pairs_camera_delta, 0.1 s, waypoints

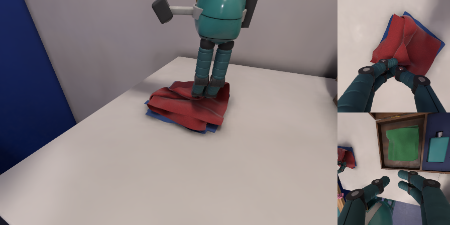R 416 -89 63, -27 69 67, 85 49 -16, 15, tips 0 -17 145, 12 16 147, -12 16 146. L 58 -41 283, -4 75 67, 6 -66 75, 0, tips 0 0 144, 12 -1 146, -12 -2 146. Base. Head 26 35. Camera 192, 0 -82 -58

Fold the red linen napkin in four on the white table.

R: position x=+0 y=-1 z=-1 rotation rx=+0.3 ry=-0.1 rz=+0.1 thumb thumb_x=+0 thumb_y=+1 thumb_z=+0 index index_x=+0 index_y=-1 index_z=+0 middle middle_x=+0 middle_y=-1 middle_z=+0 | L: position x=+2 y=+1 z=+0 rotation rx=+1.6 ry=-5.8 rz=-2.1 thumb thumb_x=+0 thumb_y=-21 thumb_z=-14 index index_x=+0 index_y=+18 index_z=-11 middle middle_x=+0 middle_y=+18 middle_z=-10 | base forward=-1 left=+0 turn_left=+0.0 | head pan=+0.0 tilt=-0.2
